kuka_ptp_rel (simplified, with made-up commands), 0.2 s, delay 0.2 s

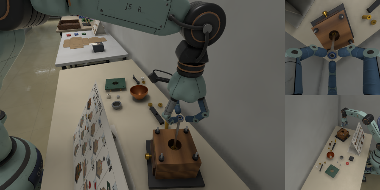R joints 22 29 65 4 76 -36, 531 -211 1002, 0 0 -100, 97 23 0, 27, tips 0 -22 133, 19 11 133, -19 10 133. Torso joints 186. Base. Camera 316 -458 1303, 30 76 -57, 93 -37 -1

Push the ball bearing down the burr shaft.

PTP_REL {A1 0.05, A2 -0.05, A3 -0.08, A4 0.01, A5 0.13, A6 -0.04}
GRIP(15.3)
SET_thumb({thumb_x 0.0, thumb_y 1.6, thumb_z 0.0})
SET_index({index_x -1.5, index_y -0.8, index_z 0.1})
SET_middle({middle_x 1.5, middle_y -0.8, middle_z 0.0})
